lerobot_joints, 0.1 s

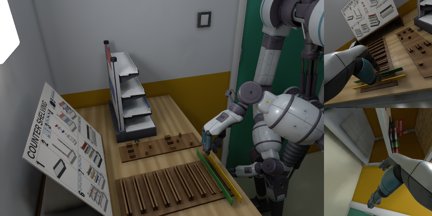R joints 15 3 -81 63 -34 -100 82, 235 -2 464, -10 -67 -73, 98 -18 3, 119, tips 21 -14 152, 30 130 154, 6 130 154. L joints 13 42 -15 130 11 -88 52, 546 314 939, 7 3 -100, -94 -34 -8, 3, tips 21 -41 153, 24 -76 155, 9 -54 93. Torso joints 553. Base. Camera 838 1021 1534, -13 -87 -48, -99 16 -3
{"right_j1.pos": 15.0, "right_j2.pos": 3.3, "right_j3.pos": -81.1, "right_j4.pos": 62.6, "right_j5.pos": -34.1, "right_j6.pos": -100.0, "right_j7.pos": 81.6, "right_grip.pos": 100, "right_thumb_x.pos": 21.3, "right_thumb_y.pos": -13.6, "right_thumb_z.pos": 151.9, "right_index_x.pos": 29.9, "right_index_y.pos": 129.7, "right_index_z.pos": 153.6, "right_middle_x.pos": 5.8, "right_middle_y.pos": 130.3, "right_middle_z.pos": 154.5, "left_j1.pos": 13.2, "left_j2.pos": 42.3, "left_j3.pos": -14.6, "left_j4.pos": 129.6, "left_j5.pos": 11.4, "left_j6.pos": -87.6, "left_j7.pos": 52.0, "left_grip.pos": 3, "left_thumb_x.pos": 21.4, "left_thumb_y.pos": -40.9, "left_thumb_z.pos": 153.5, "left_index_x.pos": 23.7, "left_index_y.pos": -75.5, "left_index_z.pos": 154.8, "left_middle_x.pos": 8.7, "left_middle_y.pos": -54.1, "left_middle_z.pos": 92.9, "t1.pos": 553.4, "forward.pos": 0.0, "left.pos": 0.0, "turn_left.pos": 0.0}

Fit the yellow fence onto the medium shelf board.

{"right_j1.pos": 15.0, "right_j2.pos": 3.3, "right_j3.pos": -81.1, "right_j4.pos": 62.5, "right_j5.pos": -34.1, "right_j6.pos": -99.9, "right_j7.pos": 81.6, "right_grip.pos": 100, "right_thumb_x.pos": 21.2, "right_thumb_y.pos": -13.5, "right_thumb_z.pos": 151.9, "right_index_x.pos": 30.0, "right_index_y.pos": 129.5, "right_index_z.pos": 153.6, "right_middle_x.pos": 5.7, "right_middle_y.pos": 130.2, "right_middle_z.pos": 154.5, "left_j1.pos": 8.5, "left_j2.pos": 45.9, "left_j3.pos": -10.7, "left_j4.pos": 129.6, "left_j5.pos": 13.6, "left_j6.pos": -84.1, "left_j7.pos": 52.2, "left_grip.pos": 3, "left_thumb_x.pos": 21.3, "left_thumb_y.pos": -40.6, "left_thumb_z.pos": 153.4, "left_index_x.pos": 23.8, "left_index_y.pos": -76.0, "left_index_z.pos": 155.6, "left_middle_x.pos": 8.7, "left_middle_y.pos": -54.1, "left_middle_z.pos": 92.3, "t1.pos": 553.9, "forward.pos": 0.0, "left.pos": 0.0, "turn_left.pos": 0.0}
